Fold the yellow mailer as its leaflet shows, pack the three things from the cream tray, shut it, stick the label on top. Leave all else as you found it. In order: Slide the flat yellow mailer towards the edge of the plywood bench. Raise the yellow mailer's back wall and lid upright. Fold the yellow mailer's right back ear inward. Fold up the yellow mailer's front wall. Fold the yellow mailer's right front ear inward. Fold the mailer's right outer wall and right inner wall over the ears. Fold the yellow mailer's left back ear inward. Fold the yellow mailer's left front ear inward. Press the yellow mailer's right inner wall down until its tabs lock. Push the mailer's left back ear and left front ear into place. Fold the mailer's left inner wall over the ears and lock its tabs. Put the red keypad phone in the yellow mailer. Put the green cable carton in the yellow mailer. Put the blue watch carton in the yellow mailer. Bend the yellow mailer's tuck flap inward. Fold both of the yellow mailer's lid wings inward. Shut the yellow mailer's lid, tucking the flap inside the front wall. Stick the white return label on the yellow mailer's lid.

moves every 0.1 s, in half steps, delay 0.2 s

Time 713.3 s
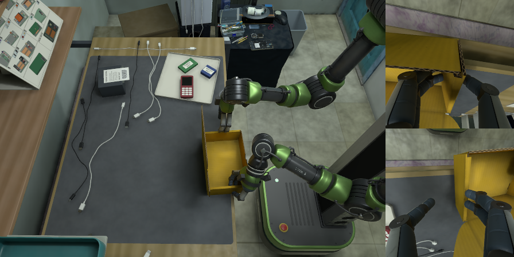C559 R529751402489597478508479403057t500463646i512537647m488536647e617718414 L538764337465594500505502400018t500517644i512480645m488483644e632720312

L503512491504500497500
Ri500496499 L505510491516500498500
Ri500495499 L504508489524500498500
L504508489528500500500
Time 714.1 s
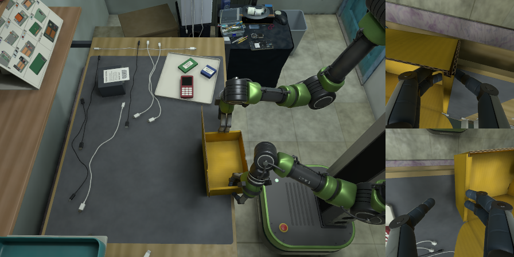C559 R529751401489597478508479403057t500463646i512538646m488536647e617718414 L538764335464592515505518402018t500515643i512479646m488481645e635721310

hold
Ri500492499
hold
Ri500491499
L502508500491500497500
Ri500490499 L502508502481500497500
L502510502473500496500
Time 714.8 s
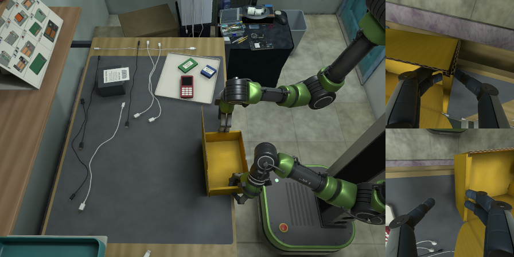C559 R529751401489597478508479403057t500463646i512538647m488536647e617718414 L538764335464592516505519402018t500515643i512479646m488481645e636721310

L502512502469498497500
Ri500490498 L504512501475498498500
Ri500489498 L504512499i500516495m500518495
hold
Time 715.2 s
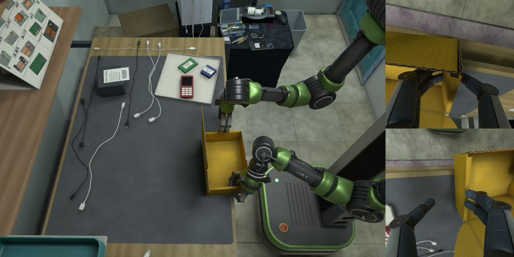C559 R529751401489597478508479403057t500463646i512538647m488536647e617718414 L538764336465594503505505400018t500517644i512480645m488483644e633721311

hold
Ri500488498
hold
hold
Ri500488498
hold
Ri500487498
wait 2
Ri500486498 L503506495
L503500495497500496500
L505498493508500497500
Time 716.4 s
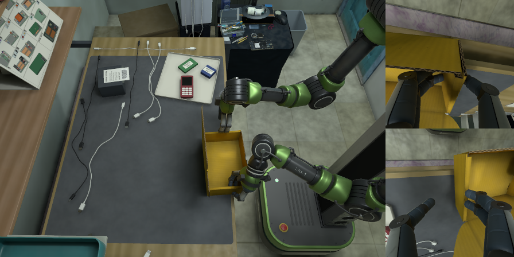C559 R529751401489597478508479403056t500463646i512537647m488536647e617718414 L538764336464593500506502400018t500517644i512480645m488484644e632720312

L505496491520500499500
L505496491529500502500
Ri500486497 L504496489531500501500
Ri500486497 L503496491522500501500
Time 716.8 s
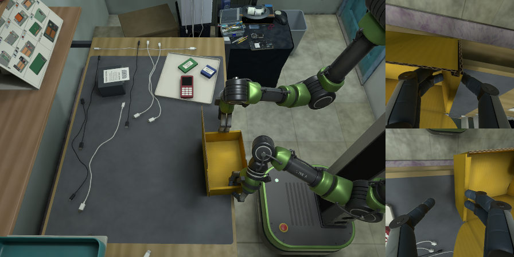C559 R529751401489597478508479403056t500463646i512537647m488536647e617718414 L538763336465593507505509401018t500516644i512480645m488483645e633721312

Lm500520492
hold
hold
Lt500483492i500517493m500522491
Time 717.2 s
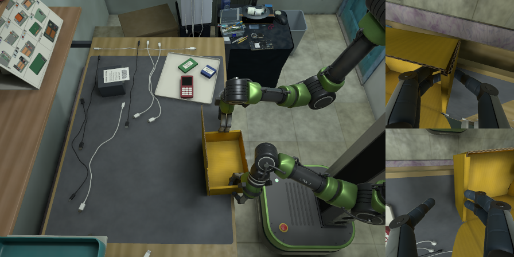C559 R529751401489597478508479403056t500463646i512535646m488536647e617718414 L538763336464592518505521402017t500515643i512479646m488481646e636721310

Ri500487498
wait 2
L501498504496498499500t500491496i500509497m500512496
L500496512490498498500t500499500i500501500m500501500
L498502516481500497500t500501500i500498500m500499500
L496512515475500494500t500502500i500497500m500497500
Ri500491499 L496518513469500493500t500503499i500496499m500496500
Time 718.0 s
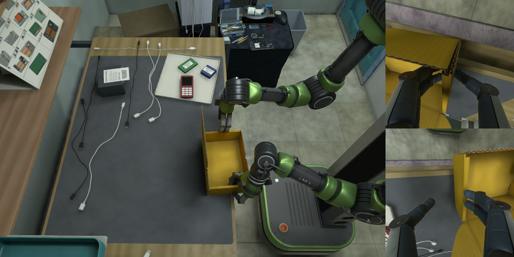C559 R529751401489597478508479403055t500463646i512534646m488536647e617718414 L538762336465592516505519402019t500516644i512479646m488481646e635721310

L497518509469500493500t500503500i500496500m500496500
Ri500493499 L499514506477500495500i500497500m500496500
Ri500494499 L500508502488500498500t500502500i500498500m500498500
hold
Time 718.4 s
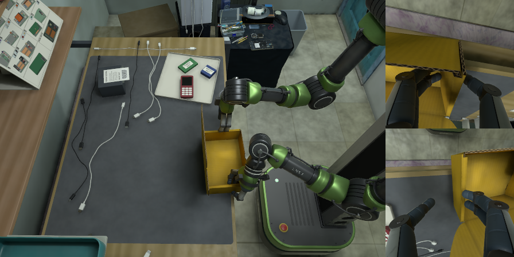C559 R529751401489597478508479403054t500463646i512532646m488536647e617718414 L538765338468595500506502400027t500520644i512475646m488477646e629720314

Ri500495500 Lm500501500
Ri500496500 Lt500499500i500499501
hold
Ri500497500 Lt500499502i500497501m500503501
Ri500497500 L501502496t500499502
Ri500498500 L501502492502500500500t500498501i500498501m500504500
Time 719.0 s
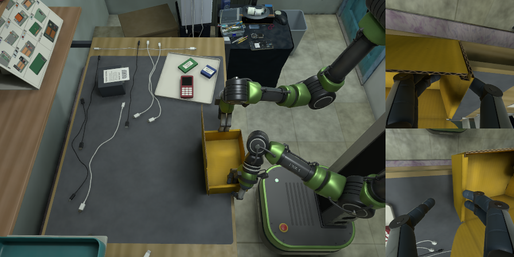C559 R529751401489597478508479403054t500463646i512533646m488536647e617718414 L538766338469595495506497400029t500521644i512474645m488476646e628720315

L502500490508500501500t500496500i500498501m500499500
Ri500499500 L502500488514500500500t500495500
L502498486518500501500i500499501
Ri500499500 L502498486522500501500t500496500
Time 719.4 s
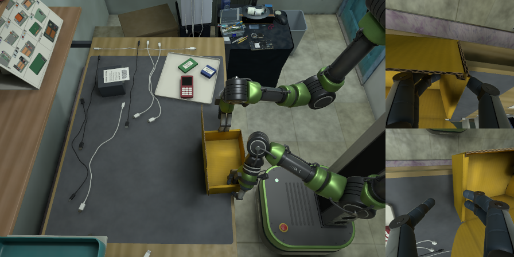C559 R529751402489597478508479403055t500463646i512533647m488536647e617718414 L538765337469595498505499400028t500518645i512471646m488475647e628720314

L502496486523500503500t500495500
Ri500499500 L502496490521500503500m500502499
Ri500499500 L503496491514500502500t500496500m500502499
Ri500501500
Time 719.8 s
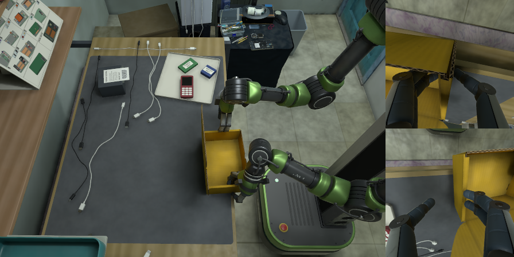C559 R529751402489597478508479403055t500463646i512534646m488536647e617718414 L538765336469595510505512401026t500513645i512469647m488471647e631721312

L501498496504500501500t500492497i500509498m500511498
L502498498t500484492i500517496m500519495
Lt500478487i500523493m500524492
hold
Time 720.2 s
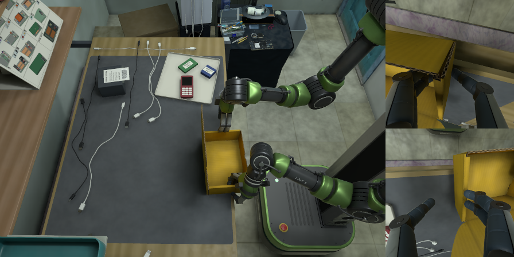C559 R529751402489597478508479403056t500463646i512535646m488536647e617718414 L538765335468594514505517402023t500510645i512470647m488471647e633721311

Lt500479488m500523493
hold
hold
Li500518495
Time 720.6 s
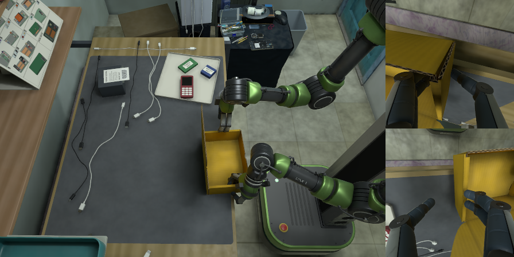C559 R529751402489597478508479403055t500463646i512535646m488536647e617718414 L538765335468594515505517402017t500508644i512473646m488474646e634721311

Ri500501501 L502498500
L506496499
L508496497
hold
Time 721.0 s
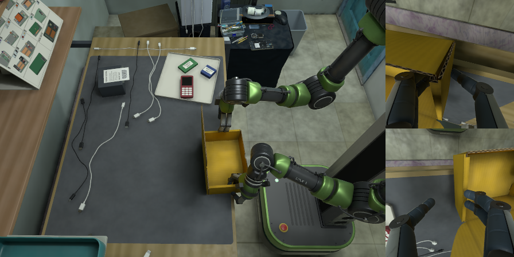C559 R529751402489597478508479403055t500463646i512535646m488536647e617718414 L538765335468594515505517402016t500508644i512475646m488475646e634721311

hold
hold
L502498498508500499500
Ri500501501 L501496496516500500500
L503496495522500501500
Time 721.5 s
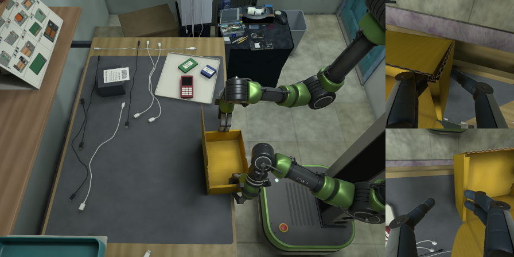C559 R529751402489597478508479403056t500463646i512535647m488536647e617718414 L538765335468594515505517402016t500508643i512475646m488475646e634721310

L503496495523500503500
hold
Ri500502500 Lt500483491
hold
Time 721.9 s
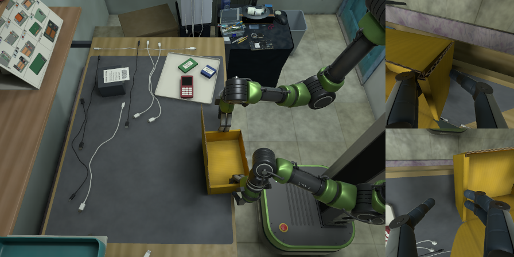C559 R529751402489597478508479403055t500463646i512535647m488536647e617718414 L539765334468592525505528404013t500506642i512476646m488476646e636721309

hold
Ri500503500
hold
hold
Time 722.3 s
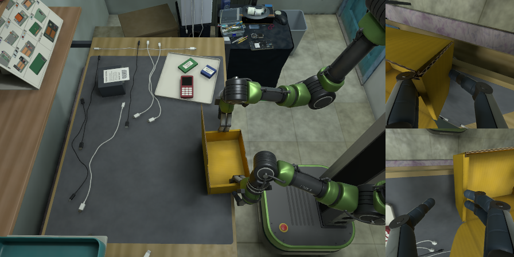C559 R529751402489597478508479403055t500463646i512535647m488536647e617718414 L539764334467591527505530405012t500505642i512477646m488476646e637721309

L501498504
L501498508
Ri500503501 L501498508
L501498506t500485492m500519493
Ri500499500
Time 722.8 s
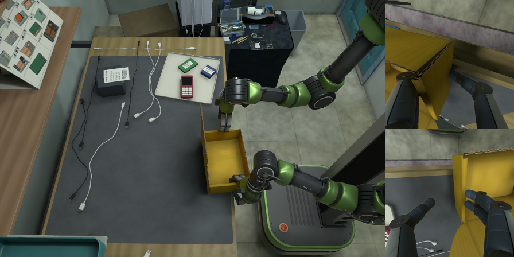C559 R529751401489597478508479403056t500463646i512537647m488536647e617718414 L539764335467591527505530405012t500505642i512477646m488477646e637721309

Ri500498500
hold
hold
L501494508490498500500t500492497i500508498m500510497
L501492518477498497500t500501500i500501500m500500501
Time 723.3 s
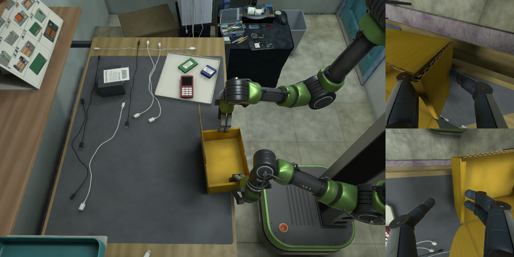C559 R529751401489597478508479402056t500463646i512537647m488536647e617718414 L538764335467591527505530405011t500505642i512477646m488477646e637721309

L499496522465498497500t500501500i500498500m500498500
L497504519459500498500t500502500i500497500m500497500
L496510513455500499500t500501499
L495510509455500499500i500499500m500499500
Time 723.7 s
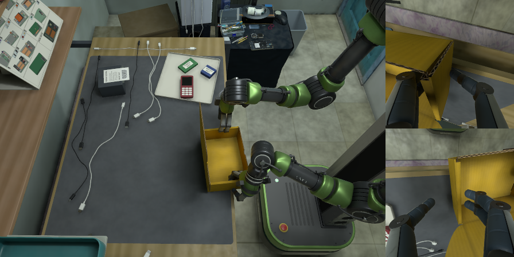C559 R529751401489597478508479402056t500463646i512536647m488536647e617718414 L538764337468594514506517402016t500508643i512475646m488475647e633721311

L497506507469500499500i500501500m500502500
L500502502484500498500i500503500m500504500
Lt500499500i500504500m500506500
Li500505500
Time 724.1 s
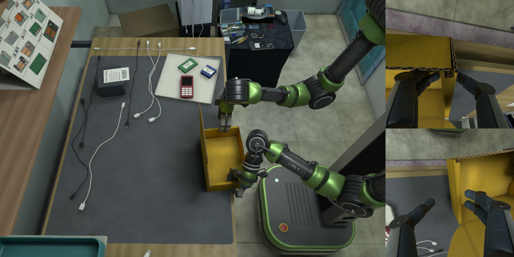C559 R529751402489597478508479402056t500463646i512536647m488536647e617718414 L537765339469595493506494400018t500510642i512475646m488475646e627720315

hold
Li500505499
Lt500497500i500506499m500507498
L501502494t500489495i500512496m500514495
L501502492t500482490i500518494m500519493
L503502491
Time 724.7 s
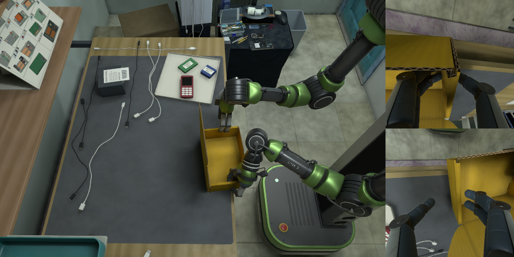C559 R529751402489597478508479403056t500463646i512536647m488536647e617718414 L537765339470595492506493400014t500509643i512477646m488479646e627720316

L503500491502500500500t500482491i500517495m500518494
L503498493506500501500
L501496496512500502500
L501496496518500501500i500513496m500516494
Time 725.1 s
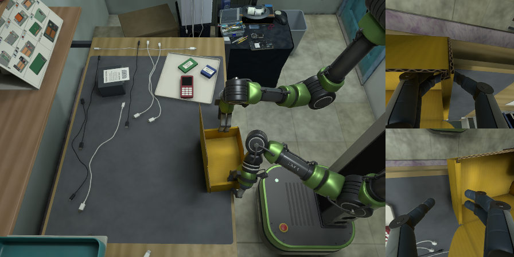C559 R529751402489597478508479402056t500463646i512536647m488536647e617718414 L537766337470595492506494400004t500505641i512483644m488484645e627720315

L501494496525500502500
L503494493529500502500
L503494493529500504500
R502498500 L503496493529500502500t500486493i500514495m500518493
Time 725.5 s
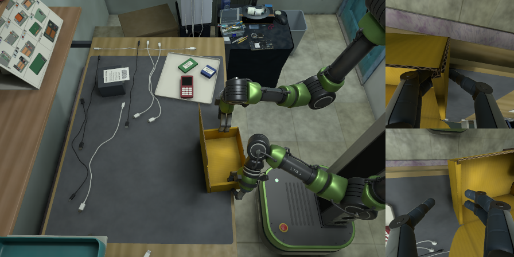C559 R529751402489597478508479403056t500463646i512536647m488536647e617718414 L537765337469595503506505400003t500504641i512483645m488484646e629720313

L501496494525500502500
hold
Li500515494m500520492
hold
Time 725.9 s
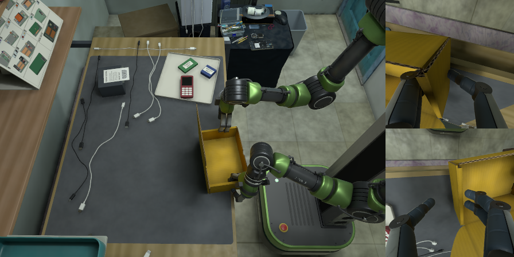C559 R529751401489597478508479402056t500463646i512536647m488536647e617718414 L538765336468593518506521402003t500503640i512483645m488483646e633721311

hold
L502498502486500500500
L503498504473500498500
L501498506463500498500
